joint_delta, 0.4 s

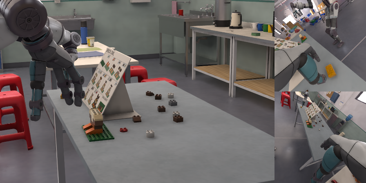R joints -16 58 61 123 -78 90 142, 386 -539 295, 1 0 -100, 66 75 0, 119, tips 21 -14 152, 30 130 154, 6 130 155. L joints 100 64 -114 37 142 -94 -139, 573 761 65, 1 -2 -100, 22 97 -1, 38, tips 21 -17 153, 21 -98 155, 9 -54 93. Torso joints 496. Base. Camera 295 -1567 554, 26 94 -22, 96 -27 -2

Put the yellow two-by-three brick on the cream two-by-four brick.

R499500499500500499500500t500500500i500500500m500500500 L475479514455484485474499t500500500i500500500m500500500 B500500500
